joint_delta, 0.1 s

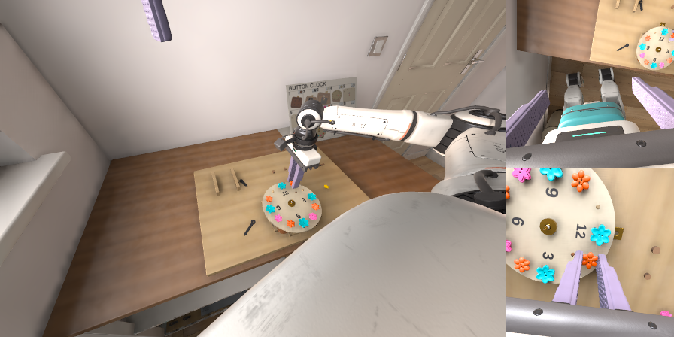R joints 49 82 -55 114 -98 86 -42, 372 -410 81, 0 0 -100, 95 -31 0, 22. L joints 150 -3 -103 55 -31 112 -117, 340 -30 531, 0 0 -100, 0 -100 0, 128. Torso joints 330. Base. Camera 135 -49 542, 57 -43 -70, -60 -80 0

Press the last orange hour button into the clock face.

R495499497499495493500492 B500500500
